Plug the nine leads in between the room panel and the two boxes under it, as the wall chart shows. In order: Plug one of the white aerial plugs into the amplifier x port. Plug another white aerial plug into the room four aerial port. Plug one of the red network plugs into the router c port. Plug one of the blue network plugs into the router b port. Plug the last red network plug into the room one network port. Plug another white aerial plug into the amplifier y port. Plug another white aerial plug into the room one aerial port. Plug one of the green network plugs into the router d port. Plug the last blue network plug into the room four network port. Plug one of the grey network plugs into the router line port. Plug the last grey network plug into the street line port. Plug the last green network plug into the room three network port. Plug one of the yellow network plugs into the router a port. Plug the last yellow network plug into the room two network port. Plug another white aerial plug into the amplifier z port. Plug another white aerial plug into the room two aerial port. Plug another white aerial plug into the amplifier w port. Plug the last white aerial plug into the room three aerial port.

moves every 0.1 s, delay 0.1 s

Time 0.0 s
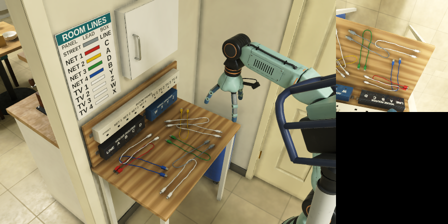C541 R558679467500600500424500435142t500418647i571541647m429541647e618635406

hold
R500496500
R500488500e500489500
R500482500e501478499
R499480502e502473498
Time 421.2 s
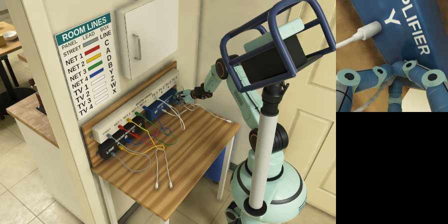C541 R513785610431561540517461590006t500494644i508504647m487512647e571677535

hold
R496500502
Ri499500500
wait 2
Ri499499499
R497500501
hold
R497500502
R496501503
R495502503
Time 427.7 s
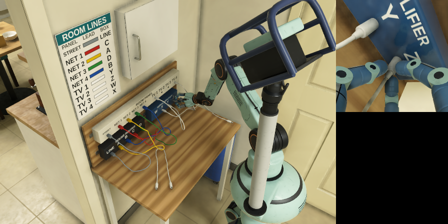C541 R514785609430550551531457585020t500481646i515509646m485509646e570678536

R503498498t500499500i502501500m498501500
R505497496
R507495492
R509493486
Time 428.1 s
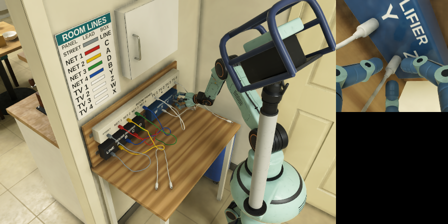C541 R515785609430550551531457585027t500479647i518511646m481511646e570677535

R509489477
R510487469
R511484462
R511481461
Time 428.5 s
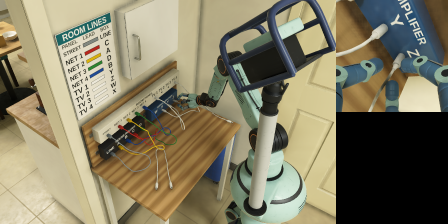C541 R520779597430550551531457585027t500479646i518510646m481511646e572666530

R513474465
R515468472
R515465480
R512465487
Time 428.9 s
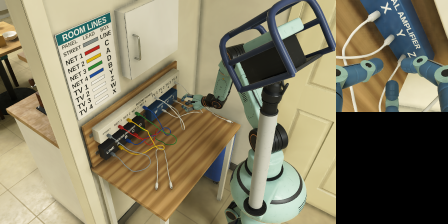C541 R525769584430550551532457585027t500479647i518510646m481511646e575655523

R507477493
hold
R499499501
hold
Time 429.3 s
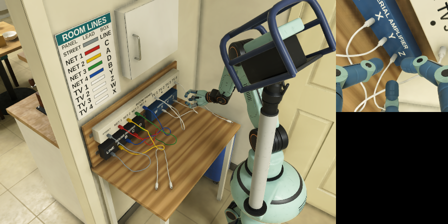C541 R529759580430550551531457585027t500479646i518510646m481511646e579647516

hold
hold
hold
hold
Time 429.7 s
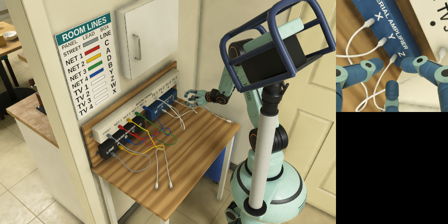C541 R529759580430550551531457585027t500479646i518510646m481511646e579647516

hold
hold
hold
hold
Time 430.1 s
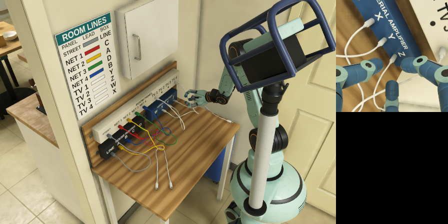C541 R529759580430550551531457585027t500479646i518510646m481511646e579647516

hold
hold
hold
hold
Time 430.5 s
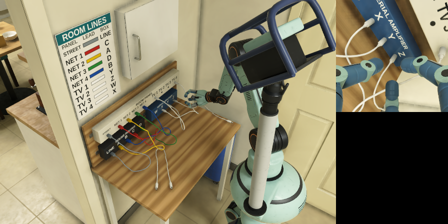C541 R529759580430550551531457585027t500479646i518510646m481511646e579647516

hold
hold
hold
R505493499501499500500
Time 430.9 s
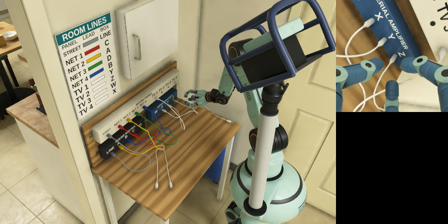C541 R529759580430550551531457585027t500479646i518510646m481511646e579647516

R511487497502499500500
R519489495504495498500
R525495493505491496500
R527499494506488495500
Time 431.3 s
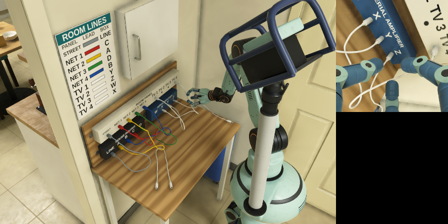C541 R533755579429549550528454584027t500479646i518510646m481511646e582644514

R526501494507486495500
R525503494507484495500
R522504495506484495500
R519504496506484495500
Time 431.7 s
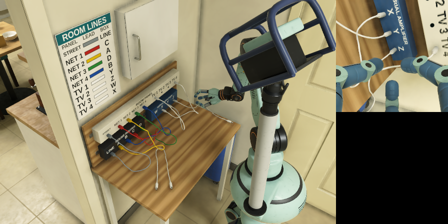C541 R545755576423550540507444583027t500479646i518510646m481511646e591644516

R517504497507483495500
R516504497507483496500
R516504497506484496500
R514503497506484496500
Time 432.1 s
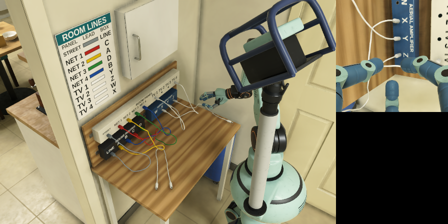C541 R553757573418552524480436574027t500479646i518510646m481511646e598647520

R513503498506484496500
R513503498506483496500
R513503499507483496500
R512504499507484496500
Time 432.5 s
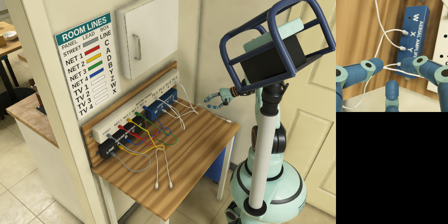C541 R558759572417555510462431562027t500479646i518510646m481511646e601649522

R511504499506484495500
R510503499506483495500
R510502499506483495500
R510503499505483495500
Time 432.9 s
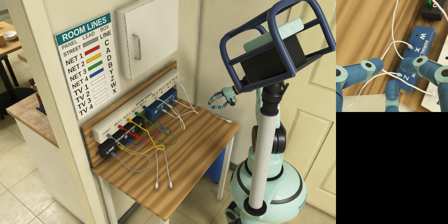C541 R564760571421561493442429540027t500479646i518510646m481511646e603652525

R510503499505484495500
R509503500505484495500
R509503500505483495500
R509503500505483494500
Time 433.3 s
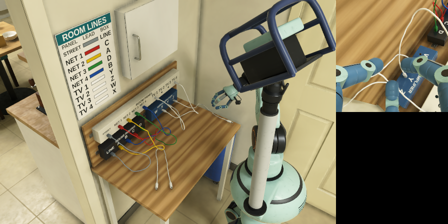C541 R569762570429567480430432519027t500479646i518510646m481511646e603654527

R509503500504483494500
R509503500504483494500
R509504500504483494500
R508504501503483494500
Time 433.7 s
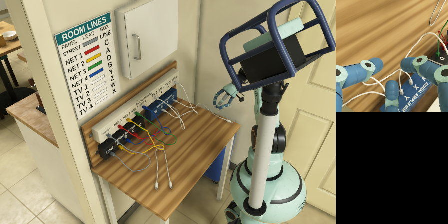C541 R573763570440574469423437497027t500479646i518510646m481511646e602655528

R508503501502483494500
R508504502502483493500
R508504502502483493500
R508504502502483493500
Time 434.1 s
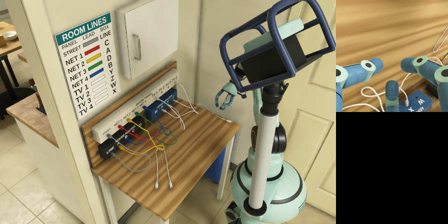C541 R578765570460581457421446472027t500479646i518510646m481511646e598658531

R508505503502483493500
R508505503501483493500
R508506504501483493500
R507506505501484493500
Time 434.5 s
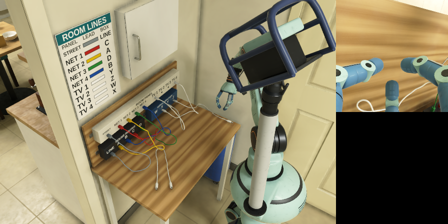C541 R582767571477585452425453453027t500479646i518510646m481511646e595661532

R507506506500483492500
R505507506499483492500
R505509507499483492500
R504510507499483492500
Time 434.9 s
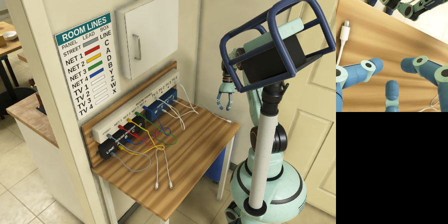C541 R585770573499586449435461435027t500479646i518510646m481511646e590665535

R502511507499483492500
R501511507499484492500
R499512507499484492500
R498512507498484492500
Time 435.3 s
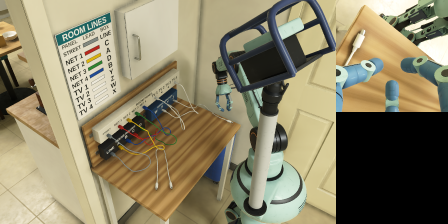C541 R587775577525583450450467420027t500479646i518510646m481511646e582674538

R497513507498484491500
R495514507498484491500
R493515507498484492500
R493514507498487493500
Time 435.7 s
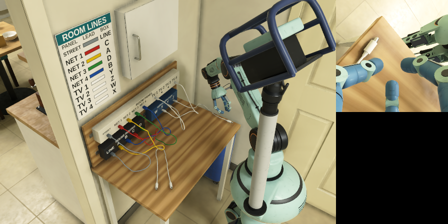C541 R586780580544578455465469412027t500479646i518510646m481511646e576680539

R494513505499490495500
R494511504500493497500
R495509504
R497505503
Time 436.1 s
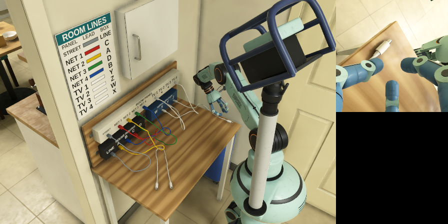C541 R584785583557573462477469408027t500479646i518510646m481511646e570688540

hold
hold
hold
R509506497497499496500
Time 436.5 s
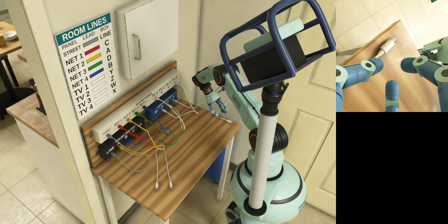C541 R583787583557573462477469407027t500479646i518510646m481511646e570690540

R518513494494497492500
R522517492493497491500
R520516493494497491500
R514514495497498494500
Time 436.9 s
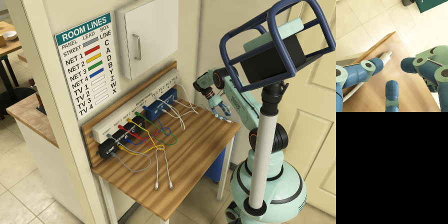C541 R592793580567562458477464410027t500479646i518510646m481511646e570698543

R507513496
R502510497
R499507498
R497503496
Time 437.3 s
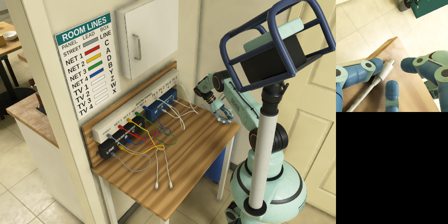C541 R594797579568560458477464410027t500479646i518510646m481511646e570701543

R496501493
R495500492
R494500492
R496501494
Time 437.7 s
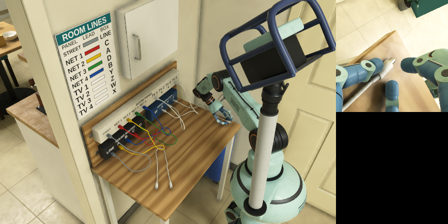C541 R591797576568560459477464410027t500479646i518510646m481511646e568699542

R498502498
R500504500
R500506500
Rm500499500
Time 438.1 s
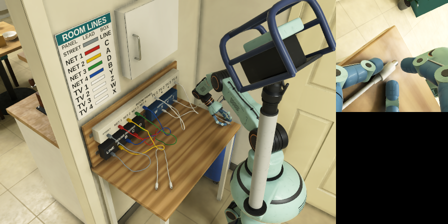C541 R591798575568560458477464410026t500479646i518510646m482511646e568700542

hold
Rm498498501
hold
Rt500508501i491495501m508493501
Rt500519496m516488490
Rt500517496i491495500
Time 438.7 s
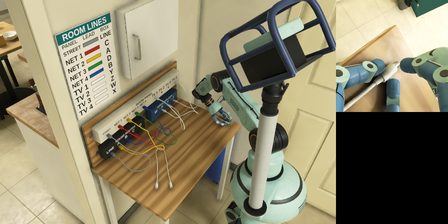C541 R591799575568560459477464410014t500486647i514508648m488509647e568700542

Rt500511496m510490491
Rt500508497m506488494
Ri497498499m504487495
Ri495498498
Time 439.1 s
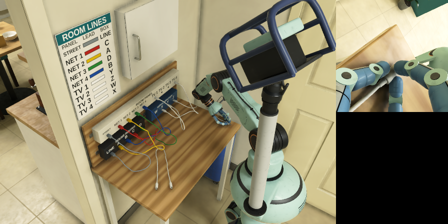C541 R591799575568560458477464410009t500488647i510506647m491511644e568700542

hold
hold
hold
R501502500
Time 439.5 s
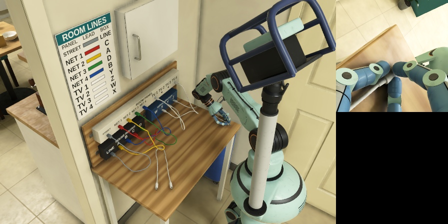C541 R591799575568560458477464410008t500488647i508505647m490510644e568700542

R501503500
hold
R500502500i501500500
R500499500i502499500
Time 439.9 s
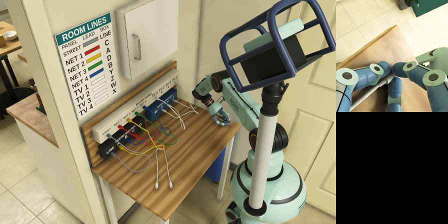C541 R591799575568560459477464410008t500489647i508505647m489510644e568701542

R500496500i503499500
R500492500
R500490500i501500500
R500488500i499501500
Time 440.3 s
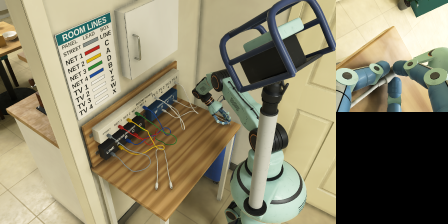C541 R591797575568560459477464410009t500488647i510504647m489510644e568699542

R500488500
hold
R500498500
hold
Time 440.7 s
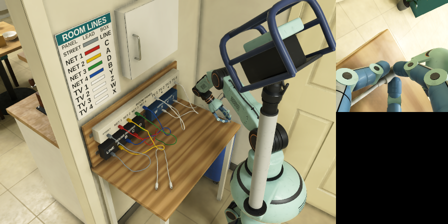C541 R591793575568560459477464410009t500488647i509505647m489510644e568696541

hold
R495493503
R490487506500501500500
R487483508501505502500
R485481509502510504500
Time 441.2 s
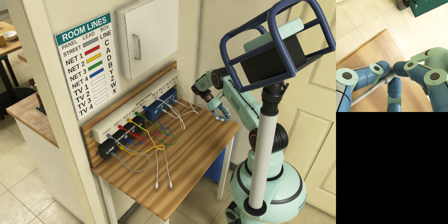C541 R588790577567560458476464410009t500488647i509505646m489510644e568695541

R484480509503513505500
R484481508504515505500
R485481507505517506500
R486482506505517506500
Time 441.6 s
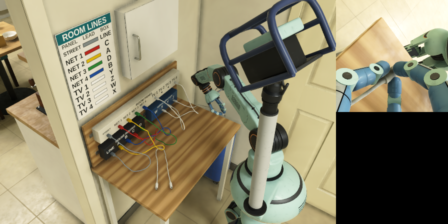C541 R581781581553568449460467414009t500488647i509505646m489510644e571693542

R487483506505517505500
R487484505505517504500
R487486504506517504500
R487486503506517504500
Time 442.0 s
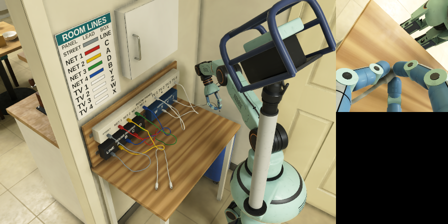C541 R575775583537574444444470423009t500488647i509505646m489510644e574690542

R487486503506517503500
R488487502506517502500
R488487502505517502500
R488487501505517502500
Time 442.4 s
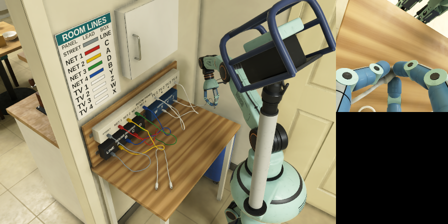C541 R568768584517582445425474439009t500488647i509505646m489510644e577683541

R488488501505518502500
R488488500505518501500
R487488500504518500500
R487488500504517500500
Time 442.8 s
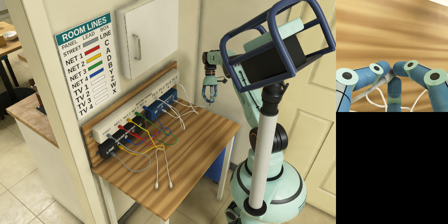C541 R562763584501586449412477459009t500488647i509505647m489510644e579675538

R487489499503518500500
R487489498503518500500
R487489499502518500500
R487489499502518500500
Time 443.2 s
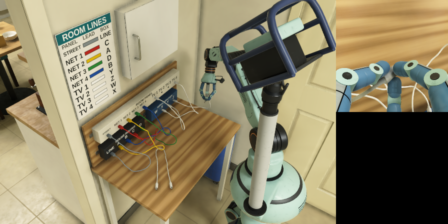C541 R556758584489588455404479483009t500488647i509505647m489510644e580668534

R486490498501519500500
R486491498500518500500
R486491498500518501500
R486491498499518501500
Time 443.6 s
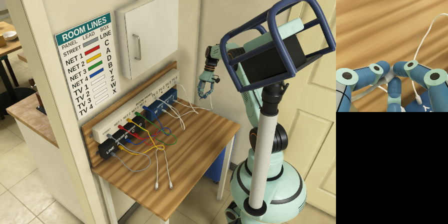C541 R550755584479589460402480507009t500488647i509505647m489510644e581663531

R486492498498518501500
R485493498498518502500
R484493498499519503500
R484494498498518503500
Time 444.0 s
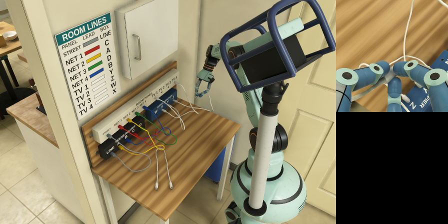C541 R543751583467588465408478533009t500488647i509505647m489510644e581659528

R484494498498517503500
R484495498498518504500
R483496497498518505500
R483497497498518505500
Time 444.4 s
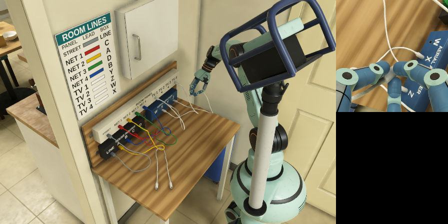C541 R536749582454585474422476557009t500488647i509505647m489510644e581654524

R482498497498517506500
R482499497499517506500
R482500497499517507500
R482501497499517507500
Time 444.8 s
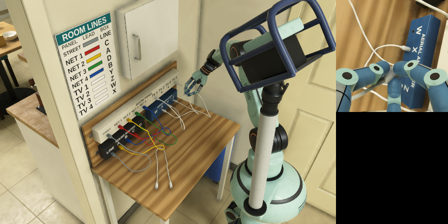C541 R527748581441580487445471578009t500488647i509505647m489510644e581649518

R481502497500517507500
R480502497500516507500
R478502497501516507500
R477503498502517507500
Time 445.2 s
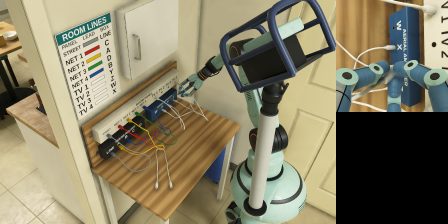C541 R518748581432573503469467589009t500488647i509505647m489510644e579646514

R476503499502517508500
R475503501502515508500
R476504503502514506500
R479504504502511505500
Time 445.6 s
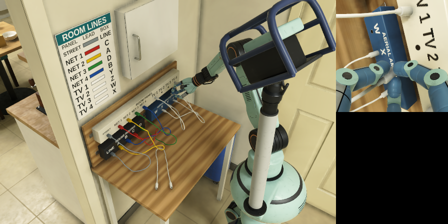C541 R508749581427566520492463593009t500488647i509505647m489510644e575645512

R482503505502507503500
R485502505501504502500
R489501505
R494501504
